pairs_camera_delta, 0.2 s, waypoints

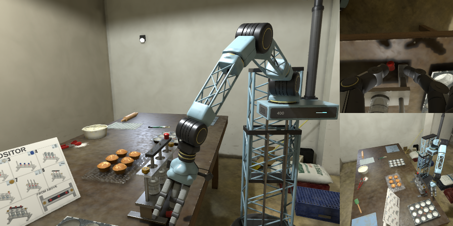R 28 327 811, -16 96 25, -40 16 -90, 30, tips 0 -28 176, 30 125 157, 0 26 178, -30 125 157. Base. Camera 566, -3 -98 -20

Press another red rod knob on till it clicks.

position x=-2 y=+3 z=+2 rotation rx=+1.7 ry=-3.4 rz=+3.8 grip=+1 thumb thumb_x=+0 thumb_y=+0 thumb_z=+0 index index_x=+0 index_y=-1 index_z=+0 middle middle_x=+0 middle_y=+1 middle_z=+0 ring ring_x=+0 ring_y=+0 ring_z=+0 | base forward=+0 left=+0 turn_left=+0.0
